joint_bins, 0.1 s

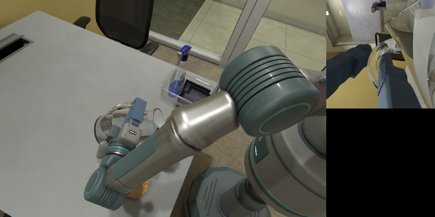R joints -38 70 73 112 -105 -101, 594 160 238, 20 -98 -1, 36 8 -93, 17. Torso joints 247. Camera 433 509 726, 14 -61 -78, -91 -38 13

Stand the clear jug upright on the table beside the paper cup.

128 129 126 128 128 122 0 128
